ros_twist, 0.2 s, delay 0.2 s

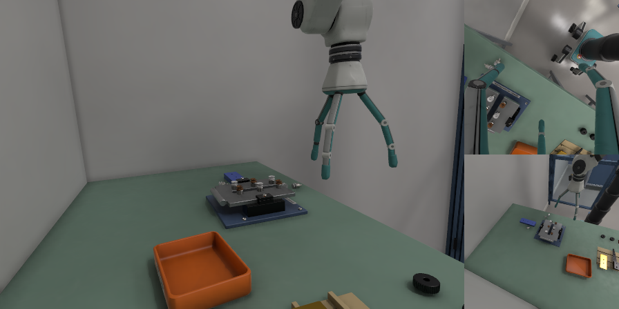R 310 -319 970, 1 0 -100, 0 100 0, 175, tips 0 -96 200, 83 48 200, -83 48 200. Base. Camera 723 139 1111, -34 -92 -19, -93 35 -6

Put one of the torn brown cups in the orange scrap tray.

twist: {linear: {x: 0.117, y: -0.070, z: 0.021}, angular: {x: -0.01, y: 0.00, z: 0.65}}
gripper: {position: 0.159}
thumb: {thumb_x: 0.000, thumb_y: 0.048, thumb_z: 0.000}
index: {index_x: -0.042, index_y: -0.026, index_z: 0.000}
middle: {middle_x: 0.042, middle_y: -0.026, middle_z: 0.000}
cmd_vel: {linear: {x: 0.000, y: 0.000}, angular: {z: 0.00}}
